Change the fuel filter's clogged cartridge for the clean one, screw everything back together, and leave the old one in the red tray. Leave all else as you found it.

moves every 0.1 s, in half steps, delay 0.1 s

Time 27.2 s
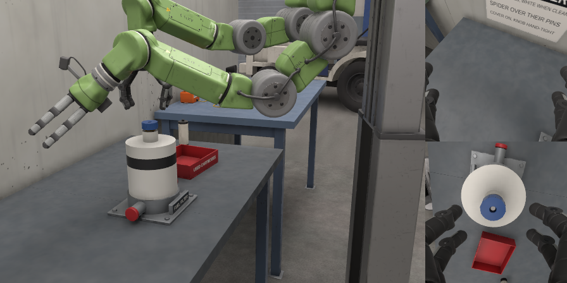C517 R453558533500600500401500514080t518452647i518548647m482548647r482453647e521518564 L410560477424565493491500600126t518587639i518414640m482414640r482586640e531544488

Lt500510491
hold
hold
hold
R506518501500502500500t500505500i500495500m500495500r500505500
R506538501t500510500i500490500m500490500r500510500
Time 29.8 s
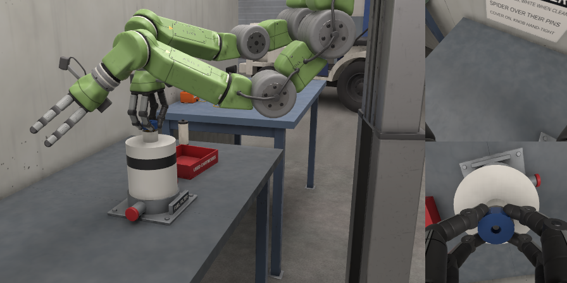C517 R454573532501600501458501409016t519484645i518516645m482516645r482484645e524521565 L410560477424565493491500600126t518601627i518399629m482399629r482601629e531544488

R503494501500390500500i500472486m500471485r500529485
R503494501500390500500
R503494501500390500500e500476500 Le497502499
R503494501500390500500
R503494501498390501500
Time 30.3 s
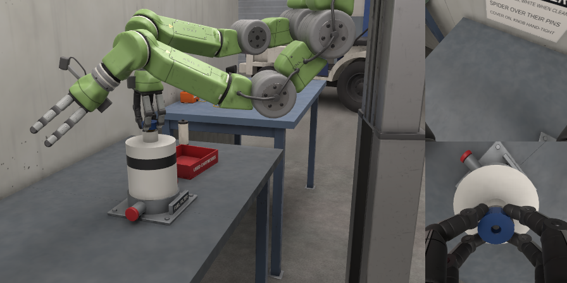C517 R454573532500600501557500418016t520484645i518516645m482516645r482484645e524517565 L410560477424565493491500600126t518601627i518399629m482399629r482601629e531545487

R503494501498390501500
R503494501500390500500t498519491i501473486m501472486r501528486
R503494501500390500500
R503494501500390500500
R503494501500390500500
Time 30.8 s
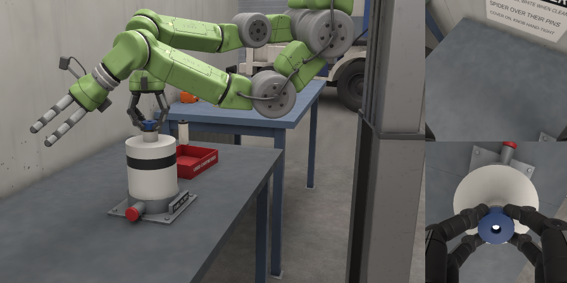C517 R454573532500600500600500508016t520484645i518516645m482516645r482484645e525513565 L410560477424565493491500600126t518601627i518399629m482399629r482601629e531545487

R503494501500390500500
R503494501498390501500e496496500
R503494501498390501500
R503494501500390500500i501473486m501472485r501528486e494502499 Le497500499
R503494501500388500500i501473486m501472485r501528486
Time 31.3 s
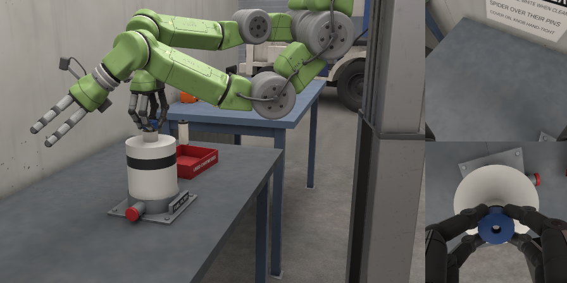C517 R454573532500600500544501590016t519484645i518516645m482516645r482484645e525510566 L410560477424565493491500600126t518601627i518399629m482399629r482601629e531545487

R503494501500388500500i501473486m501472485r501528486e494498499
R503494501500390500500i501473486m501472485r501528486 Le497494502
R503494501500398500500i501473486m501472485r501528486e494492499
R503496501500436500500i501473486m501472485r501528486
Ri501473486m501472485r501528486
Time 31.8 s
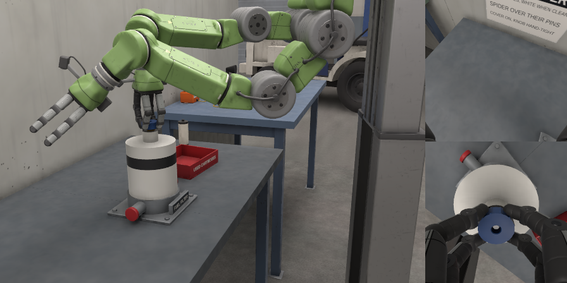C517 R454573532500600500446500584016t519484645i518516645m482517645r482484645e525509565 L410560477424564493491500600126t518601627i518399629m482399629r482601629e531545487

Rt498516493i502476489m502475488r502524489
R503494501500500500500t498513494i502480491m502479490r502520491
Rt498516493i502477489m502476488r502523489
Rt499518491i502474487m502473486r502527487
Rt499515493i501478490m501477489r501522490
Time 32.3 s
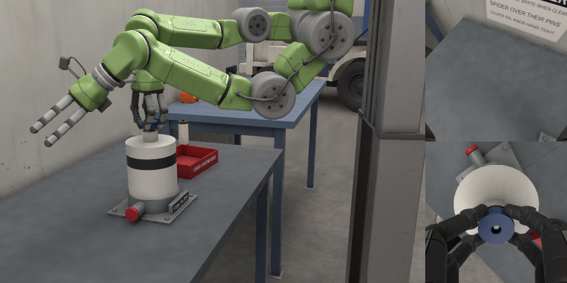C517 R454573532501600500437500578016t519484645i518516645m482517645r482484645e524510565 L410560477424565493491500600126t518601627i518399629m482399629r482601629e530545487

R503496501498502501500t500505498i500492497m500492497r500508497
R503496501500504500500t500499500i500501500m500501500r500499500
R503496501500504500500t500499500i500501500m500501500r500499500
R503496501500504500500t499498500i500501500m500501500r500498500
R503496501500506500500t499498500i500501500m500501500r500498500
R503498501500514500500t500494500i500505500m500505500r500494500
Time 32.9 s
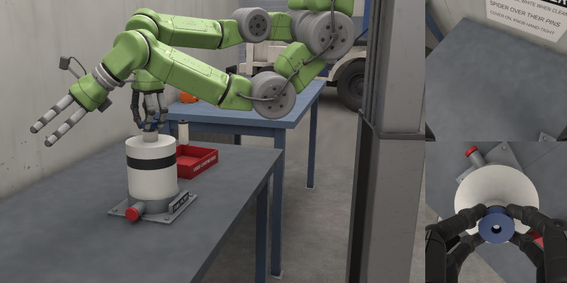C517 R454572532500600500440500580021t519482645i518519646m482520646r482481646e525510565 L410560477424565493491500600126t518601627i518399629m482399629r482601629e530545487

R504498502500548500500t500490500i500511500m500510500r500489500
R502500503500588500500t500492501i500511500m500511500r500488500
R502502503500606500500i500506501m500506501r500494501
R504500502500608500500t500498501m500501501r500499501
R504498502500610500500m500499500
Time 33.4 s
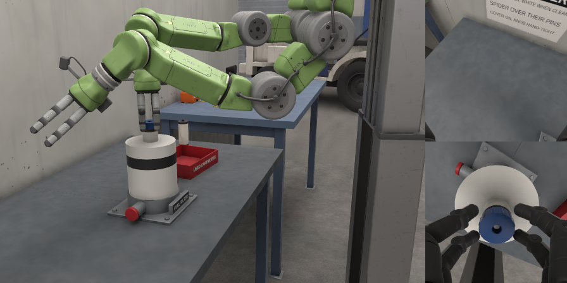C517 R454572532500600500492501600042t519472646i518530646m482531646r482469646e524513565 L410560477424565493491500600126t518601627i518399629m482399629r482601629e530545487

R504498502500610500500r500501500
R503498501500608500500
R503500501500608500500
R503498501500610500500
R502498503500610500500
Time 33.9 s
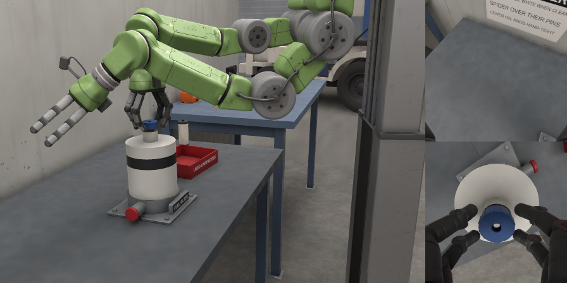C517 R455572532500600500582500558043t519471647i518530647m482529646r482470647e524518565 L410560477424565493491500600126t518601627i518399629m482399629r482601629e530545487

R502498503500608500500
R502498503500608500500
R503498501500610500500
R503498501500610500500
R503498501500608500500
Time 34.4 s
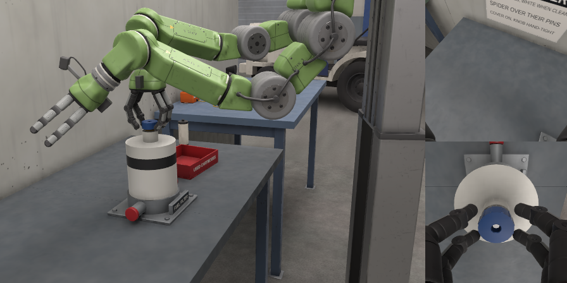C517 R454572532500600500591500458043t519471647i518530647m482529646r482470647e524522565 L410560477424565493491500600126t518601627i518399629m482399629r482601629e530545487

R501500502500608500500
R501498502500610500500
R502498503500610500500
R504500502500608500500
R504498502500608500500
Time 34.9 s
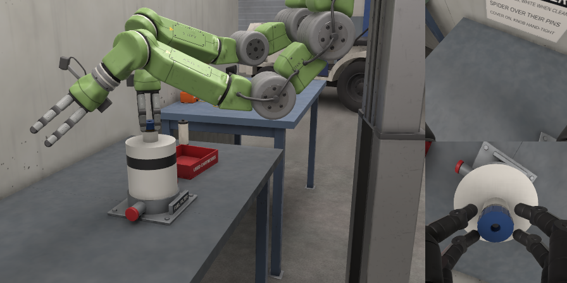C517 R454572532500600501511501401043t519471647i518530647m482529646r482470647e523526564 L410560477424565493491500600126t518601627i518399629m482399629r482601629e530545487

R504498502500610500500
R501498502500610500500
R501498502500608500500e496502500
R502498503500608500500
R504498502498610501500
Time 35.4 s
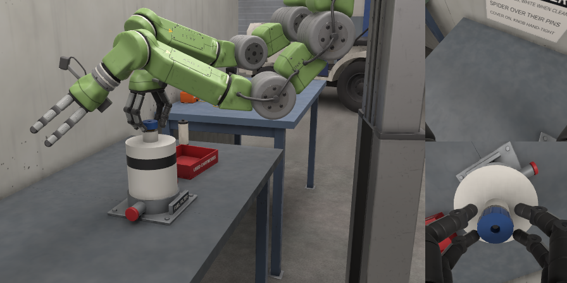C517 R454572532501600501420501440043t519471647i518530647m482529646r482470647e522528564 L410560477424565493491500600126t518601627i518399629m482399629r482601629e530545487

R504498502498602501500
R504498502500562500500
R503498501500522500500
hold
hold
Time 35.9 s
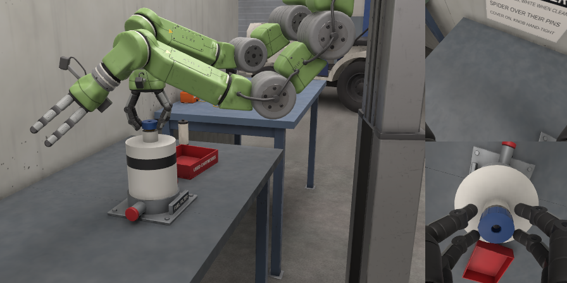C517 R454572532501600500400501506043t519471647i518530647m482529646r482470647e522530564 L410560477424565493491500600126t518601627i518399629m482399629r482601629e531545487

R502498503500498500500t499503500i500497500m500497500r500503500
R502498503500496500500t499509500i500491500m500492500r500509500
R503498501500494500500t500512500i500488500m500488500r500512500
R503498501500488500500t500505498i500492498m500493498r500508498
R504498502500452500500t500517493i500475490m500475490r500525490
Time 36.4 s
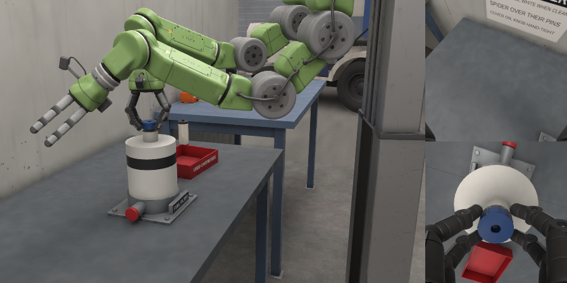C517 R454572532501600500400501503028t518479647i518523647m482523647r482478647e522530564 L410560477424565493491500600126t518601627i518399629m482399629r482601629e531545487

R504498502500412500500t500502500i500497500m500501500r500501500
R503496501498392501500t500508498i500487496m500487496r500513496
R503496501498390501500t500519491i500472486m500472487r500529486
R501498502500390500500t500529484i500461475m500460476r500541475
R503498501500390500500t499524487i500465479m500465480r500536479
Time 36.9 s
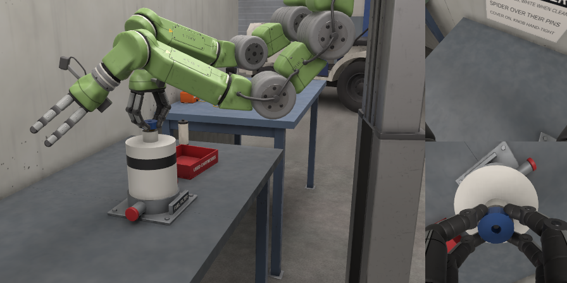C517 R455572532500600500426500433016t519484645i518516645m482517645r482483646e522528564 L410560477424565493491500600126t518601627i518399629m482399629r482601629e531545487

R503496501500390500500t499521490i500469483m500469484r500533483
R503496501500388500500t499519491i500471485m500472485r500531484
R501496502498388501500t499518491i500472486m500473486r500529485e504480502 Le497502499
R501496502498390501500t499518492i500473487m500474487r500528486
R501496502500390500500t499517492i500474487m500475488r500527487
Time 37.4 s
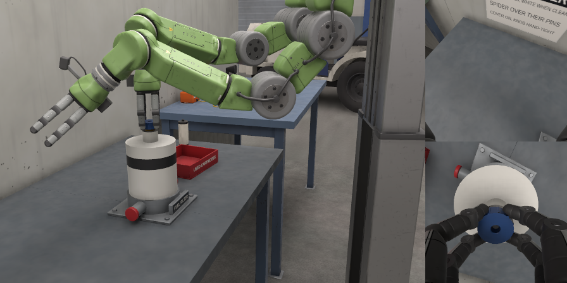C517 R455572532500600500521500402015t519485645i518516645m482516645r482483645e523525565 L410560477424565493491500600126t518601627i518399629m482399629r482601629e530545487

R501496502500390500500
R501496502500390500500t499516493i500475488m500476488
R503496501500390500500
R503496501498390501500m500476489r500526488
R503496501498390501500
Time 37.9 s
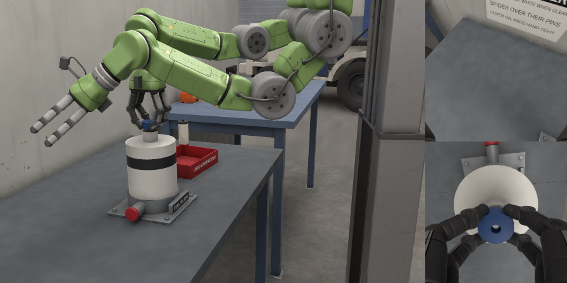C517 R455572532500600500595500469015t519485645i518516645m482516645r482483645e524521565 L410560477424565493491500600126t518601627i518399629m482399629r482601629e530545487

R503496501500390500500i501476488m501477489
R503496501500390500500t499515493i501476489m501477489r501525488
R503496501500390500500
R503498501498390501500
R503498501498390501500
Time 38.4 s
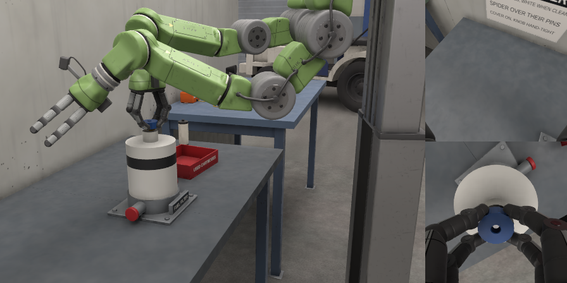C517 R454572532500600500575500566016t519485645i518516645m482516645r482483645e524517565 L410560477424565493491500600126t518601627i518399629m482399629r482601629e530545487

R503496501500390500500
R503496501500390500500
R503498501500390500500
R503498501500390500500
R503496501498398501500
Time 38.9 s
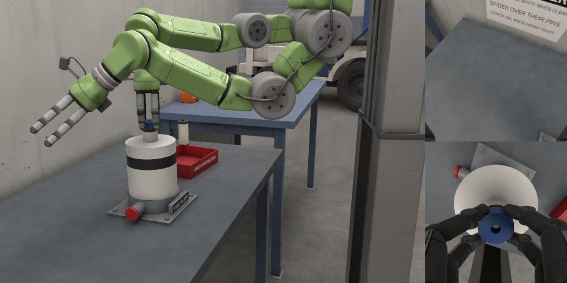C517 R454572532500600500480500598015t519485645i518516645m482516645r482483645e525513565 L410560477424565493491500600126t518601627i518399629m482399629r482601629e530545487

R503496501498436501500
R503498501500478500500
hold
R503498501500500500500
Rt499511495i501481492m501482492r501519492
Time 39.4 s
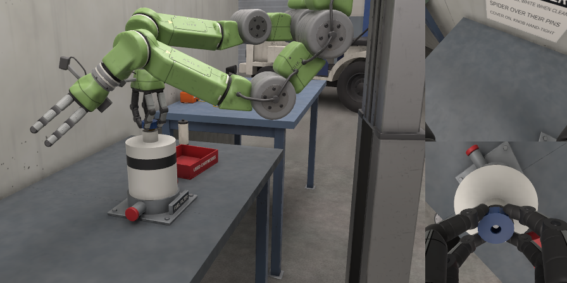C517 R454572532500600500436500577015t519485645i518516645m482516645r482483645e525511565 L410560477424565493491500600126t518601627i518399629m482399629r482601629e530545487

R503498501500502500500t500504499i500493498m500494498r500507498
R503498501500504500500t500499500i500501500m500501500r500499500
R503498501500504500500t500499500i500501500r500499500
R503498501500506500500t500498500i500501500m500501500r500498500
R503498501500512500500t500498500i500502500m500501500r500498500
R503498501500522500500t500494500i500506500m500505500r500494500
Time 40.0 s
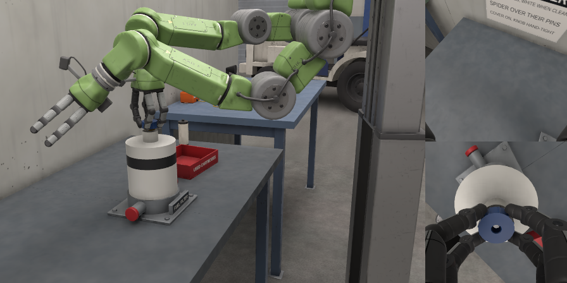C517 R454572532500600500439500579020t519482645i518518646m482519646r482481646e524511565 L410560477424565493491500600126t518601627i518399629m482399629r482601629e530545487

R504498502500556500500t499491500i500511500m500510500r500489500e498500501
R502498503500590500500t499491501i500510500m500511500r500492500
R502500503500604500500i500506501m500506501
R502500503500608500500
R503498501500610500500
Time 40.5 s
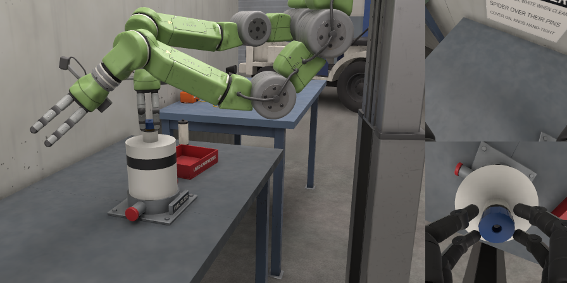C517 R454572532500600500495500600042t519472646i518529646m482530646r482471646e524513565 L410560477424565493491500600126t518601627i518399629m482399629r482601629e531545487

R503498501501608502500m500499500r500500501
R504498502501608502500
R504498502500608500500
R501498502500608500500
R501498502500608500500
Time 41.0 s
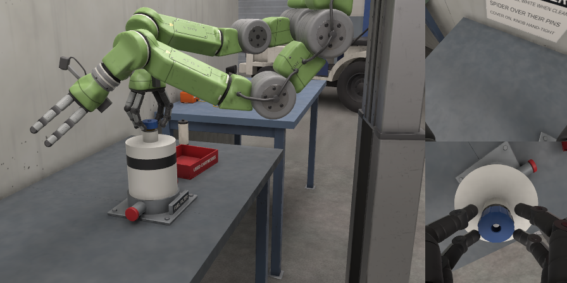C517 R455572532500600500583500555043t518471646i518530647m482530647r482471647e524518565 L410560477424565493491500600126t518601627i518399629m482399629r482601629e531545487

R504500502500608500500
R504500502500608500500
R503498501500608500500
R501498502500608500500
R501498502500608500500
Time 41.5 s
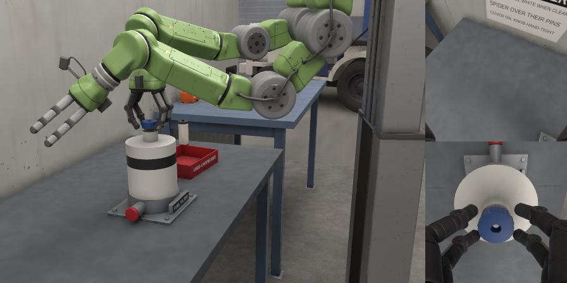C517 R454572532500600500590500457043t518471646i518530647m482530647r482471647e524522565 L410560477424565493491500600126t518601627i518399629m482399629r482601629e531545487

R502498503500610500500
R503498501500610500500
R504500502500608500500
R503498501500608500500
R502498503500608500500
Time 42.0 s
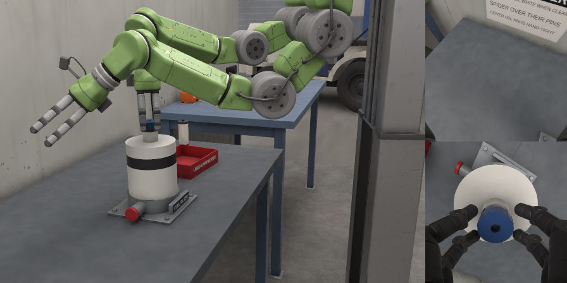C517 R454572532500600500510500400043t518471646i518530647m482530647r482471647e523525564 L410560477424565493491500600126t518601627i518399629m482399629r482601629e531545487

R504498502500608500500
R503498501500608500500
R503498501500608500500
R502498503500608500500
R502500503500608500500
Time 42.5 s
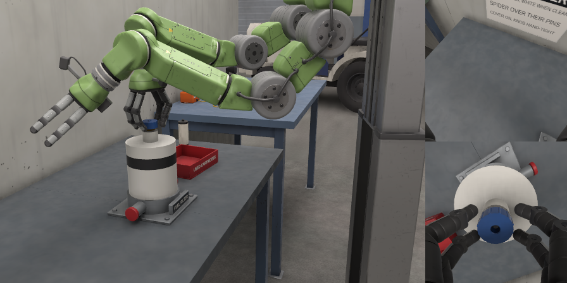C517 R454572532500600500420500440043t518471646i518530647m482530647r482471647e522528564 L410560477424565493491500600126t518601627i518399629m482399629r482601629e531545487

R501498502500600500500
R504498502500564500500
hold
hold
hold
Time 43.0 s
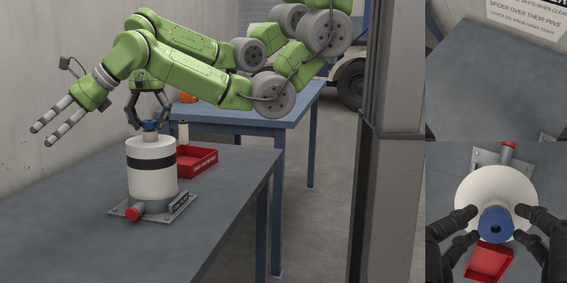C517 R454572532501600500400501506043t518471646i518530647m482530647r482471647e522530564 L410560477424565493491500600126t518601627i518399629m482399629r482601629e531545487

R503498501t500505500i500494500m500494500r500506500
R503498501500496500500t500511500i500488500m500489500r500512500
R501498502500494500500t500503500i500497499m500497499r500503499
R502498503500488500500t500510497i500484495m500484495r500516495
R504498502500452500500t500502500i500497500m500498500r500503500
R504498502498412501500t500503501i500497501m500503501r500498501
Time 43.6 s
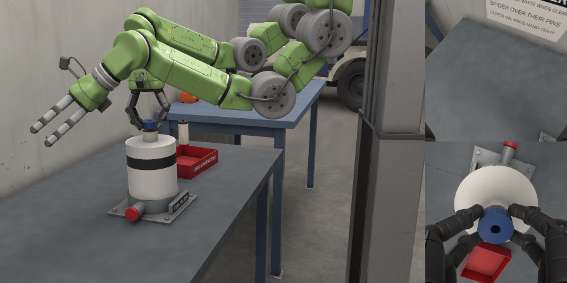C517 R454572532501600500400501500025t518479646i518520645m482520645r482480646e522530564 L410560477424565493491500600126t518601627i518399629m482399629r482601629e531545487

R503498501498392501500t500510496i500484494m500484494r500517493
R503500501500390500500t500525488i500465481m500464481r500537480
R503498501500390500500t500530483i500458472m500457473r500544472
R503496501500390500500t499525486i500462476m500462477r500540475
R504496502500390500500t499522488i500465479m500466480r500537478
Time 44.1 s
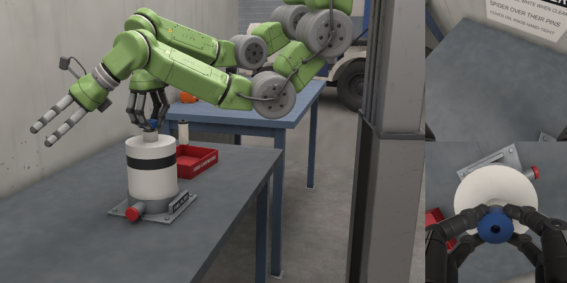C517 R454572532501600500441501419015t520485645i518516645m482516644r482483645e522528564 L410560477424565493491500600126t518601627i518399629m482399629r482601629e531545487

R504496502498390501500t499520490i500468482m500468483r500535481
R501496502498390501500t499519491i500469483m500469484r500534482
R501496502500390500500t498518491m500470484r500533482
R501496502500390500500i500470484m500471485r500532483
R501496502500388500500t498517491i500471484
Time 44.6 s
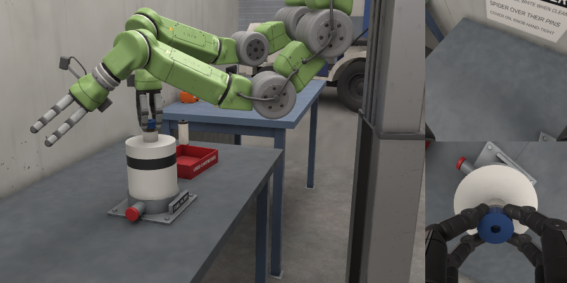C517 R455572532500600500540500408015t520485645i518516645m482516645r482483645e523525564 L410560477424565493491500600126t518601627i518399629m482399629r482601629e531545487

R501496502500390500500r500531484
R501496502500390500500r500532483
R501496502500390500500
R501496502500390500500t499518491i501470483r501533482
R502496499498390501500
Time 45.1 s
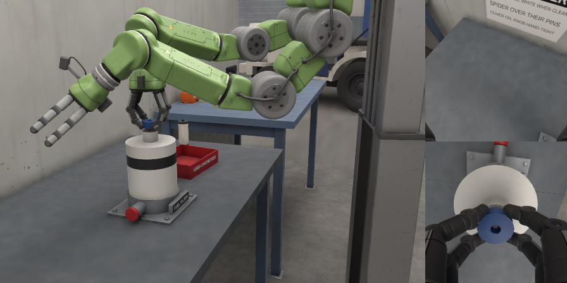C517 R455572532500600500599500489015t519485644i518516645m482516645r482483645e524522565 L410560477424565493491500600126t518601627i518399629m482399629r482601629e530545487

R502496499498390501500
R502496499500390500500
R502496499501390502500
R502496499500390500500
R503496501500388500500
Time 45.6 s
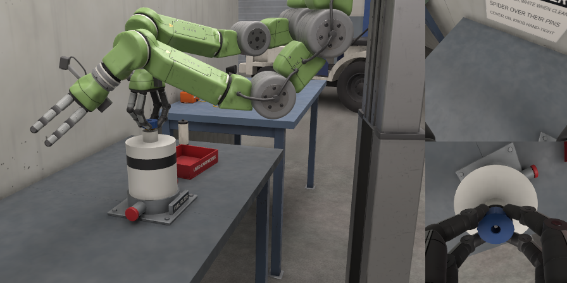C517 R454572532500600500560500580015t519485644i518516645m482516645r482483645e524518565 L410560477424565493491500600126t518601627i518399629m482399629r482601629e530545487

R503496501498390501500
R503496501498390501500i501470483m501470484r501532483
R503496501500390500500
R503496501500398500500
R504496500500436500500
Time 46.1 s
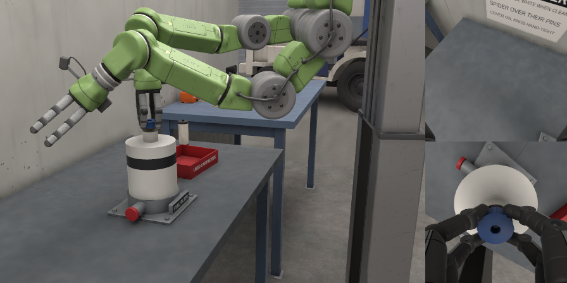C517 R454572532500600500460500592015t519485644i518516645m482516645r482483645e524514565 L410560477424565493491500600126t518601627i518399629m482399629r482601629e531545487

R504496500498476501500
R503496501498496501500i501470483m501470484r501533482
hold
Rt499513494i501476488m501477489r501525488
R504496500500504500500t500505498i500491497m500492497r500509497
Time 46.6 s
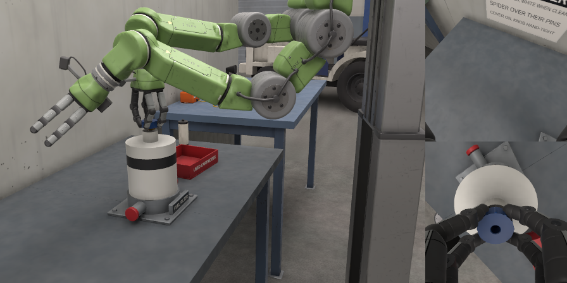C517 R454572532500600500436500577015t519485644i518516645m482516645r482483645e524513565 L410560477424565493491500600126t518601627i518399629m482399629r482601629e531545487

Rt500499500i500501500m500500501r500499500
R503496501500504500500t500499500i500501500m500501500r500499500
R503498501500506500500t500498500i500501500r500498500
R503498501500512500500t500498500i500501500m500501499r500498500
R503498501498522501500t499494500i500506500m500505500r500495500
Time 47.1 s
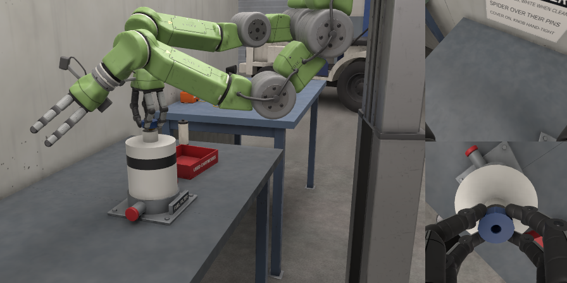C517 R454571532501600500439500580021t520482645i518519646m482520646r482480646e524513565 L410560477424565493491500600126t518601627i518399629m482399629r482601629e531545487

R504500502498556501500t499490501i500511500m500509500r500491500
R504500502500590500500i500510501m500510501r500493501
R502500503502606499500t500495501i500506501m500506501r500495501
R502498503500608500500t500498501i500502501
R503498501500608500500
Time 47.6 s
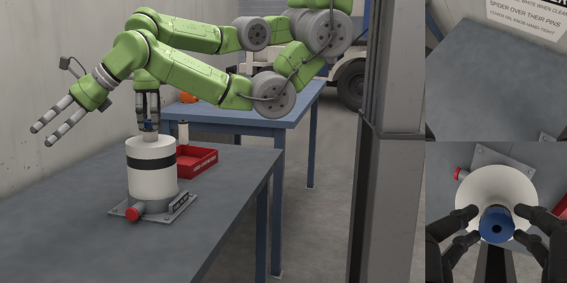C517 R454572532500600500506500600042t519472646i518529646m482530646r482471647e524516565 L410560477424565493491500600126t518601627i518399629m482399629r482601629e531545487

R504498502500608500500t500499500
R503498501500608500500
R504500502500608500500
R502498503500608500500
R501498502500610500500
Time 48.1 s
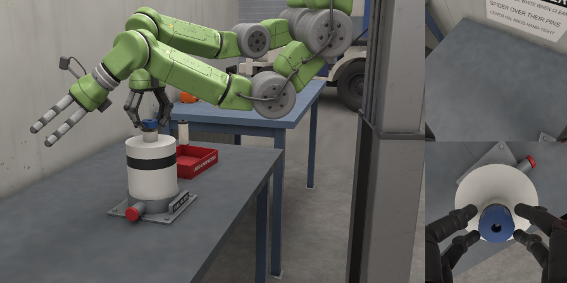C517 R455571532500600499588500547043t519471646i518530647m482530647r482471647e524520565 L410560477424565493491500600126t518601627i518399629m482399629r482601629e531545487

R501498502500608500500
R503498501500608500500
R504498502500608500500
R503498501500608500500
R503500501500608500500
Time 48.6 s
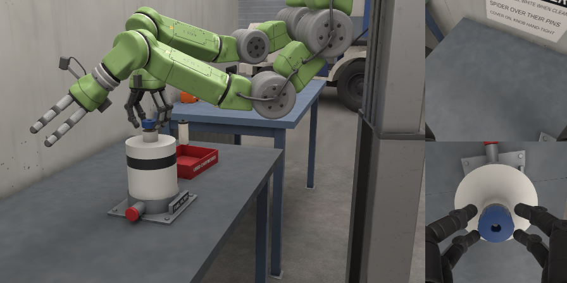C517 R454571532500600500585500448043t519471646i518530647m482530647r482471647e523524565 L410560477424565493491500600126t518601627i518399629m482399629r482601629e531545487

R502498503500608500500
R502498503500608500500
R502498503500610500500
R503498501500610500500
R503498501500608500500
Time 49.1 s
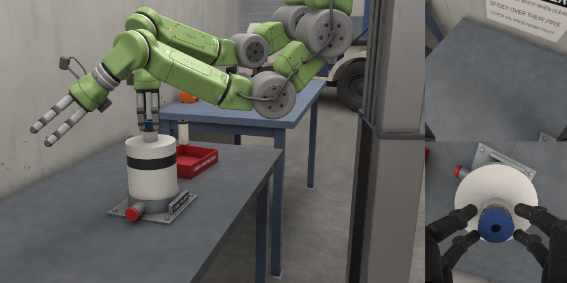C517 R454571532500600501499501400043t519471646i518530647m482530647r482471647e523527564 L410560477424565493491500600126t518601627i518399629m482399629r482601629e531545487

R504498502500608500500
R502498503500608500500
R502500503500608500500
R501498502500608500500
R503498501498608501500
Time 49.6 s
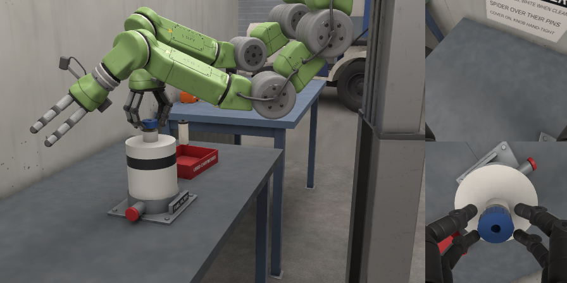C517 R454572532501600501414501449043t519471646i518530647m482530647r482471647e522529564 L410560477424565493491500600126t518601627i518399629m482399629r482601629e531545487

R504498502498600501500
R504498502500564500500
hold
hold
hold
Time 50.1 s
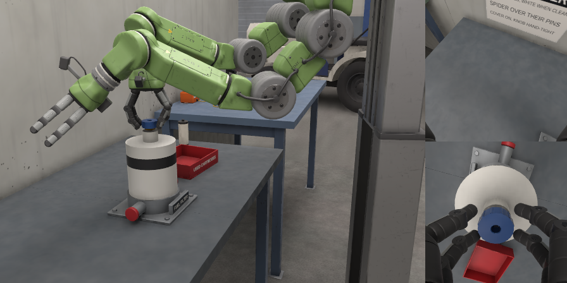C517 R454571532501600500400501506043t519471646i518530647m482530647r482471647e521531564 L410560477424565493491500600126t518601627i518399629m482399629r482601629e531545487

R504498502500498500500t500505500i500494500m500495500r500506500
R502498503500496500500t500511500i500488500m500489500r500511500
R502500503500494500500t500511500i500488500m500488500r500511500
R503498501500488500500t500509498i500486496m500486496r500514496
R503498501500452500500t500521491i500469485m500469486r500532485
R503498501498412501500t500531482i500456471m500456472r500545470
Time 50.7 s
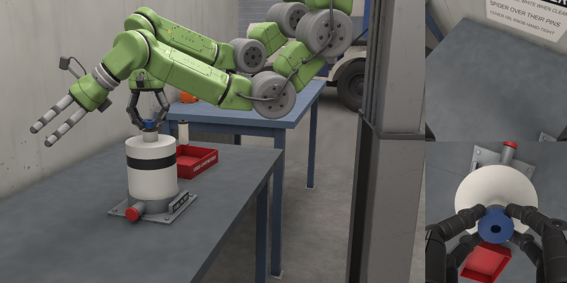C517 R454571532501600500400501500022t519481646i518519647m482520647r482480647e521531564 L410560477424565493491500600126t518601627i518399629m482399629r482601629e531545487

R503496501498394501500t499523488i500464479m500465480r500538478
R504494502500390500500
R504494502500390500500t498519490i500467481m500469483r500535481
R503494501498390501500t499518491i500469483m500470484r500533482
R504494502498388501500t499517492i500470484m500472485r500532483
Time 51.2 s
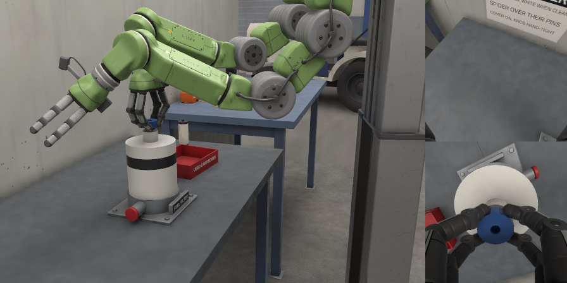C517 R454572532501600501441501419015t520485644i518516645m482516645r482482646e522529564 L410560477424565493491500600126t518601627i518399629m482399629r482601629e531545487

R502494503500388500500i500471485m500472486r500531484
R501496502500390500500t498516492m500473486
R501496502500390500500m500473487r500530485e500480500 Le497502499
R501494502500390500500t499516493i500472486m500474487
R501496502500390500500
